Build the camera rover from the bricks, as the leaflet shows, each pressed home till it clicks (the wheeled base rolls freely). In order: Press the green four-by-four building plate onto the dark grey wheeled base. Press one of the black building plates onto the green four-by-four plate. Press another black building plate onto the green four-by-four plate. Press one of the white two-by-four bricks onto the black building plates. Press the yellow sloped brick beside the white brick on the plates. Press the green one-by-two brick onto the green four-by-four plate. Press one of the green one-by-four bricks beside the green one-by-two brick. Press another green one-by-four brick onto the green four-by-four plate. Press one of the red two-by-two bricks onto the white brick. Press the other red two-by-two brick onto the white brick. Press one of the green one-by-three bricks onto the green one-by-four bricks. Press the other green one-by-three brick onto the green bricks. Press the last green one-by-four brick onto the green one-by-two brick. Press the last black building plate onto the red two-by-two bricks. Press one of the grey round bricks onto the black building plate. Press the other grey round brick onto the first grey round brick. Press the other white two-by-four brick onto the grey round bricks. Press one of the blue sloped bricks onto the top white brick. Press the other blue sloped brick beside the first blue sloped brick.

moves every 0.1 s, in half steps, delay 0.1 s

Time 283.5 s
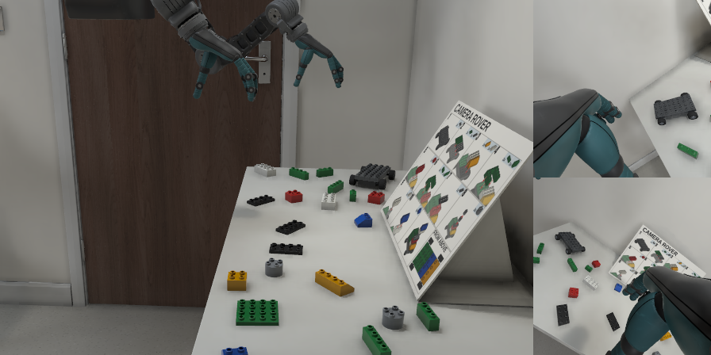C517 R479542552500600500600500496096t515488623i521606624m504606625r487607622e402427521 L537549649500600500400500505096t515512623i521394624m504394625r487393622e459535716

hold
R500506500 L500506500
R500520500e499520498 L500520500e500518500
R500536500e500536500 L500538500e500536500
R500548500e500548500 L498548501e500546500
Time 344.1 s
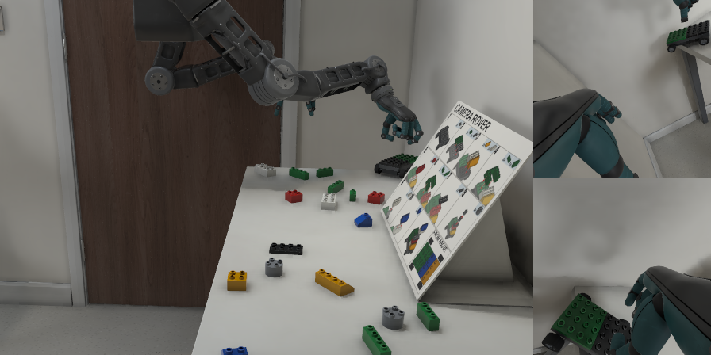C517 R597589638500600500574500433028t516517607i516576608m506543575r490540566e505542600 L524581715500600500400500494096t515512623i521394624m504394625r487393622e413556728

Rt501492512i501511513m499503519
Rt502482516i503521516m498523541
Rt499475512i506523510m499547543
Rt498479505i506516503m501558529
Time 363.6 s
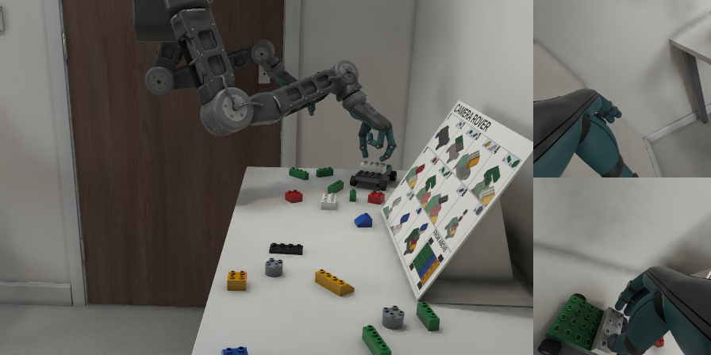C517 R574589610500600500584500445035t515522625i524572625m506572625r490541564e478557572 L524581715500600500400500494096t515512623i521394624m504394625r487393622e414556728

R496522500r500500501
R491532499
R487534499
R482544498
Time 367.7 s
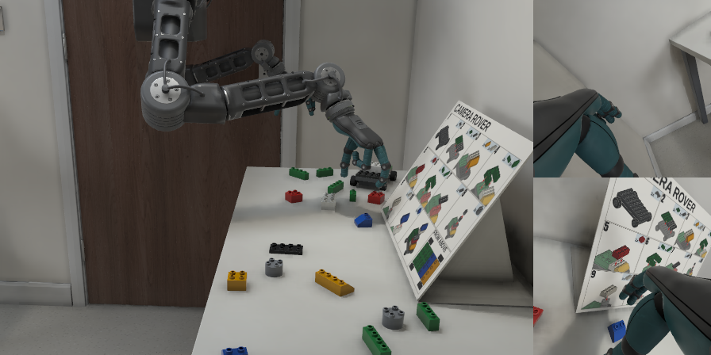C517 R555586546500600500574500433080t515499625i524594625m506594625r490540566e448545539 L524581715500600500400500494096t515512623i521394624m504394625r487393622e413556728

R468510397498506501500
R468510397498506501500e464472477
R468512397500508500500e469474480
R468512397500508500500
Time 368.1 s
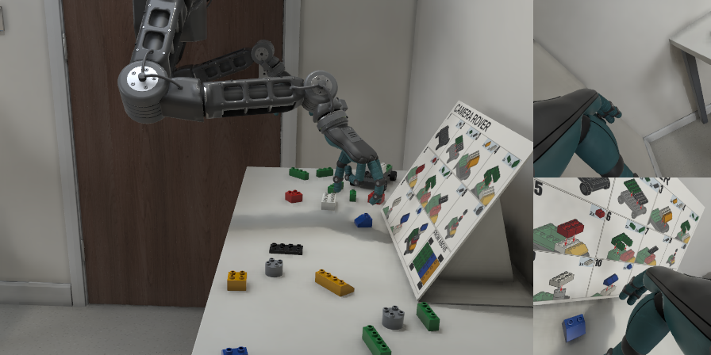C517 R549588524500600500571500430080t515499625i524594625m506594625r490540566e439540534 L524581715500600500400500494096t515512623i521394624m504394625r487393622e413556728

R468510397500508500500
R468510397500508500500
R468510397498508501500
R468510397498506501500e492480486
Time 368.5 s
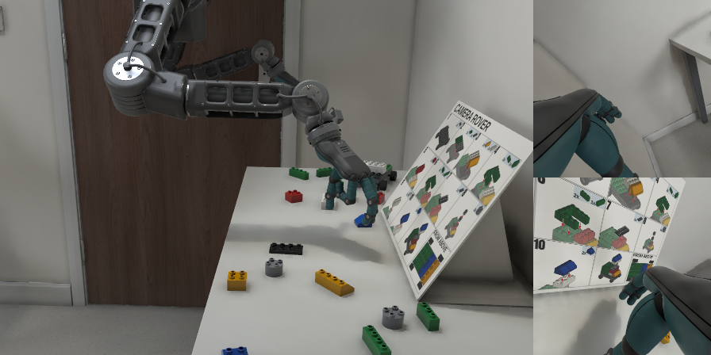C517 R542590503500600501567501426080t515499625i524594625m506594625r490540566e434536532 L524581715500600500400500494096t515512623i521394624m504394625r487393622e414556728

R468510397500506500500e496478484
R467510395499508498500e503482484
R468510397497508499500e507484485
R469510401498508501500
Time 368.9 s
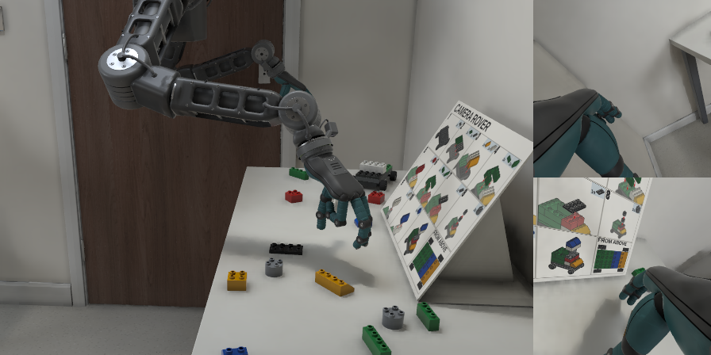C517 R536592481500600501563501423080t515499625i524594625m506594625r490540566e434531529 L524581715500600500400500494096t515512623i521394624m504394625r487393622e413556728

R475508417
R482506441500504500500
R489502470
hold
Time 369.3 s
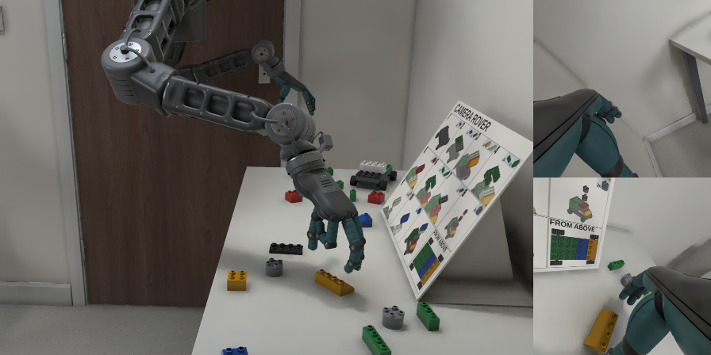C517 R531594463500600501560501420080t515499625i524594625m506594625r490540566e437529526 L524581715500600500400500494096t515512623i521394624m504394625r487393622e413556728

hold
hold
R509524507
R516546515
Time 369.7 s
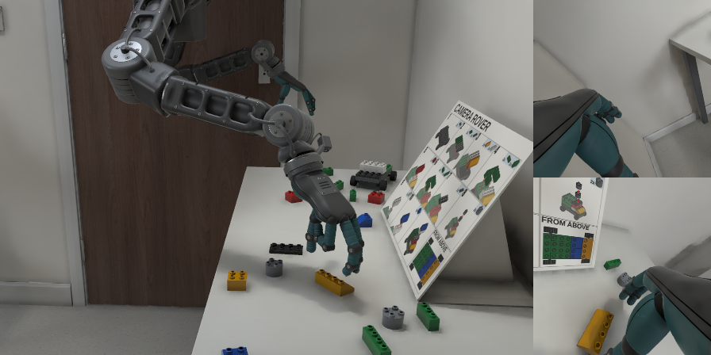C517 R530594462500600500560500420080t515499625i524594625m506594625r490540566e437529526 L524581715500600500400500494096t515512623i521394624m504394625r487393622e413556728

R512552515
R505540507
R500528500
R500518500
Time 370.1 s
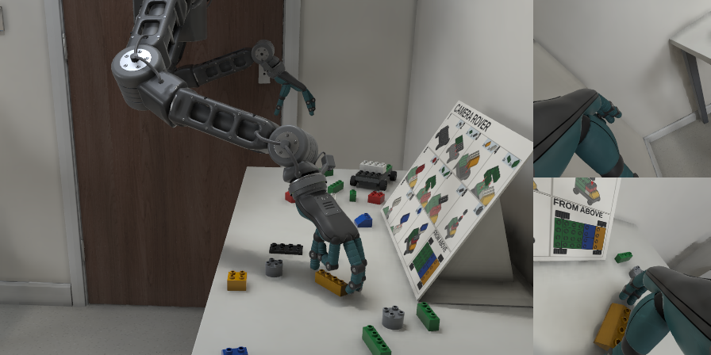C517 R532604464500600500560500420080t515499625i524594625m506594625r490540566e440532527 L524581715500600500400500494096t515512623i521394624m504394625r487393622e413556728

R500512500
hold
hold
R500498500
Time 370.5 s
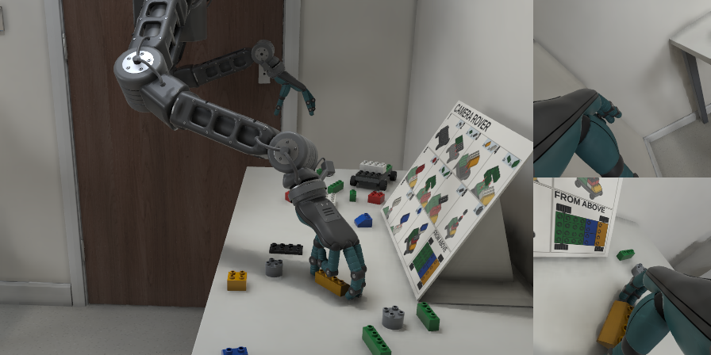C517 R532606464500600500560500420080t515499625i524594625m506594625r490540566e441533528 L524581715500600500400500494096t515512623i521394624m504394625r487393622e413556728

Rt500504500i500495500m500495500
hold
Rm500495500
Rt500503500i500495500m500495500
Rt500503500m500495500
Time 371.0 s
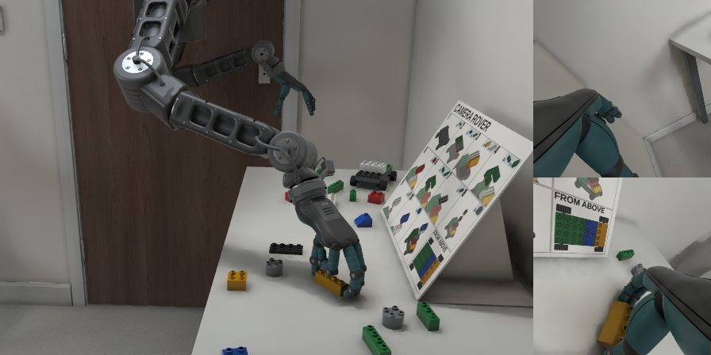C517 R532605464500600500560500420072t515503625i524590625m506589625r490540566e441533528 L524581715500600500400500494096t515512623i521394624m504394625r487393622e413556728

Rt500503500i500495500m500495500
Rt500503500i500495500m500495500
Rt500503500i500495500m500495500
Rt500499500i500495500m500495500
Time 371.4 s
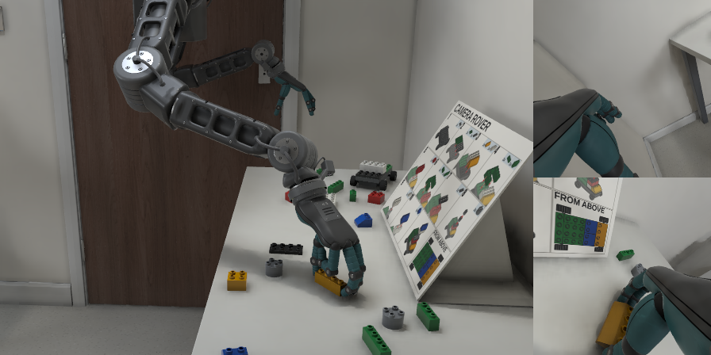C517 R532605464500600500560500420062t515506625i524583625m506583626r490540566e441533528 L524581715500600500400500494096t515512623i521394624m504394625r487393622e413556728

Rt500502500i500499500m500499500
Rt500505500r500500498
Rt500507500m500499500r500500497
R500494500i500499500m500498499r500500497
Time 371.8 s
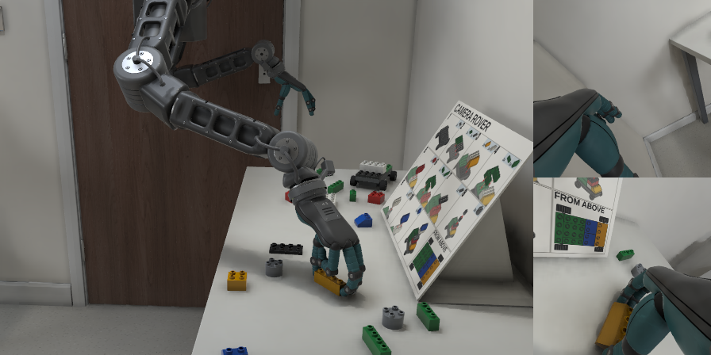C517 R532605464500600500560500420061t515506625i524582626m506582626r490540565e441533528 L524581715500600500400500494096t515512623i521394624m504394625r487393622e413556728

R500474500i500497500r500500497
R501454504500496500500t500504500m500497499r500501498
R506450521500482500500r500501498
R511458541500468500500
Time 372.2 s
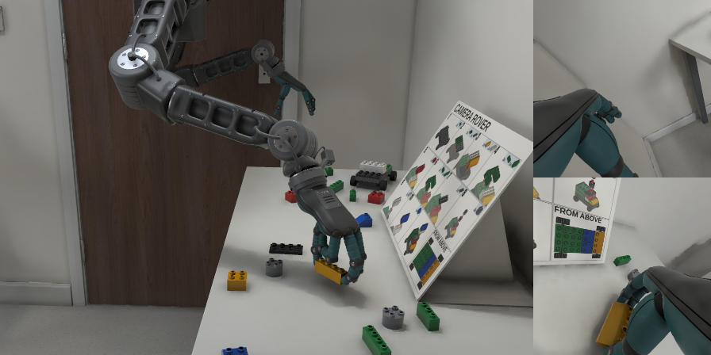C517 R532599465500600500562500421061t515506624i524582626m506582625r490541561e439531527 L524581715500600500400500494096t515512623i521394624m504394625r487393622e413556728

R513474553500462500500e474472486
R516488554502460499500
R516494554502460499500
R515496552502460499500
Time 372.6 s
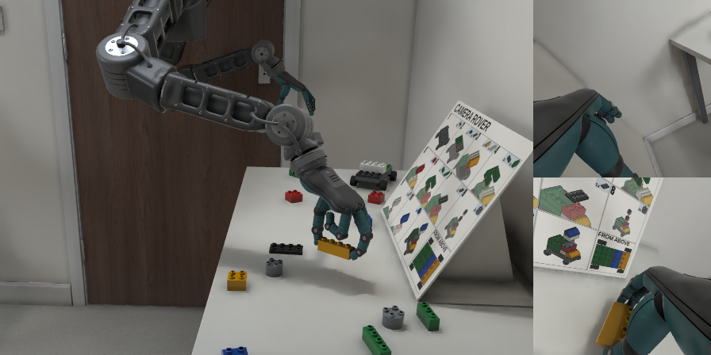C517 R535594476500600500581500441061t515506624i524582626m506582625r490541561e434526525 L524581715500600500400500494096t515512623i521394624m504394625r487393622e413556728

R514496555502460499500
R515496552500460500500
R515496552500460500500
R516498554503460501500
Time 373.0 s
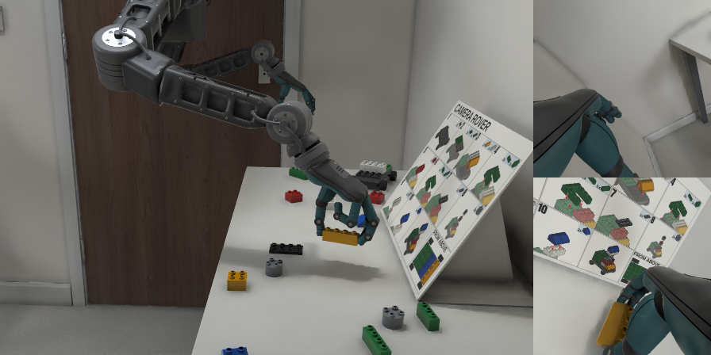C517 R539593487500600499594500467061t515506624i524582626m506582625r490541561e432522523 L524581715500600500400500494096t515512623i521394624m504394625r487393622e413556728

R516496554502460499500
R516496554502460499500
R514496555502460499500
R516496554502460499500
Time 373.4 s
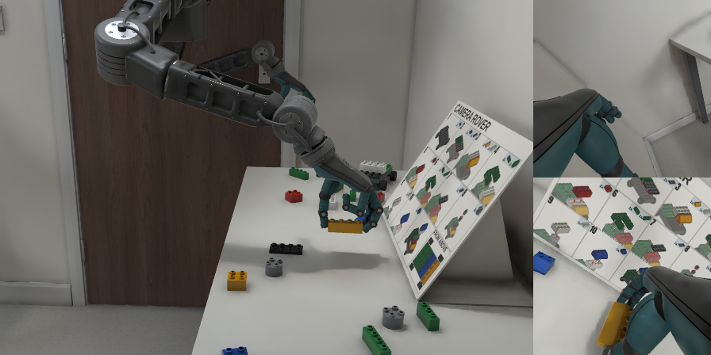C517 R542593499500600500600500496061t515506624i524582626m506582625r490541561e434519521 L524581715500600500400500494096t515512623i521394624m504394625r487393622e413556728

R515496552500460500500
R516496554501458502500
R516496554503458501500
R516496554502460499500
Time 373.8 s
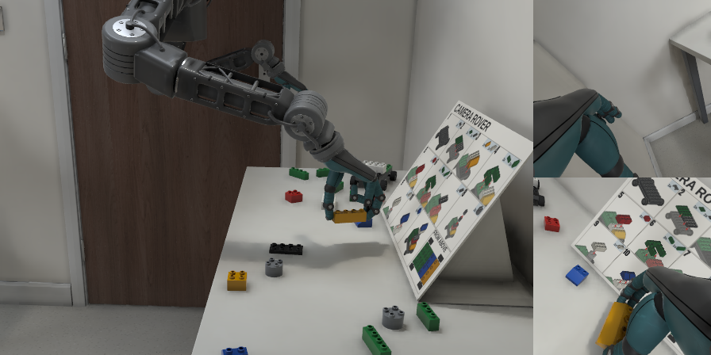C517 R545592510500600499597501525061t515506624i524582626m506582625r490541561e437518519 L524581715500600500400500494096t515512623i521394624m504394625r487393622e413556728

R516496554502460499500t501505500i499498500m500498500
R516496554502460499500e529498493
R516496554502460499500
R516496554500460500500
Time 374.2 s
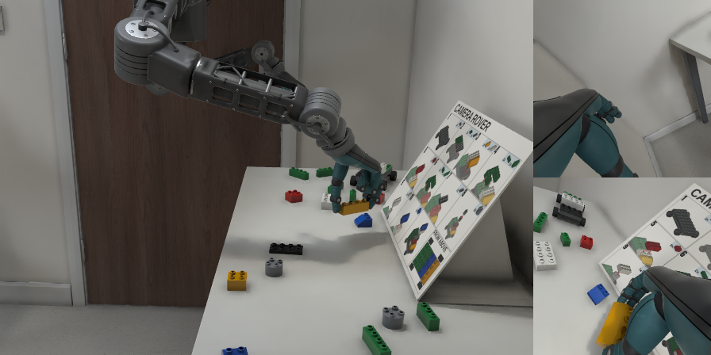C517 R548591521500600500585500552061t515507624i523582626m506582625r490541561e443519518 L524581715500600500400500494096t515512623i521394624m504394625r487393622e413556728

R516496554500460500500
R516496554503460501500
R516496554503460501500
R516496554500460500500
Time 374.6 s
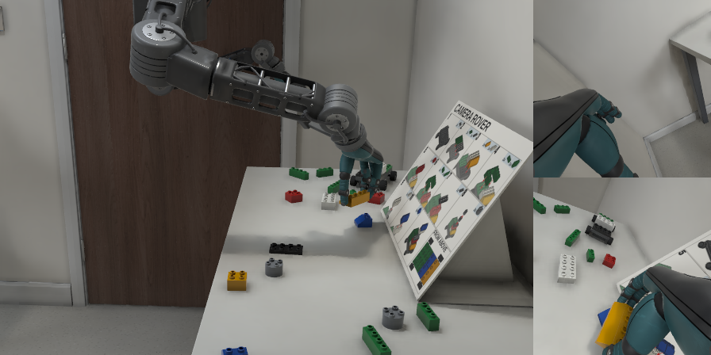C517 R551590533500600500567500575061t516507624i523582626m506582625r490541561e450520518 L524581715500600500400500494096t515512623i521394624m504394625r487393622e414556728

R516496554500460500500
R516496554502460499500
R517496556502460499500
R515496556500460500500
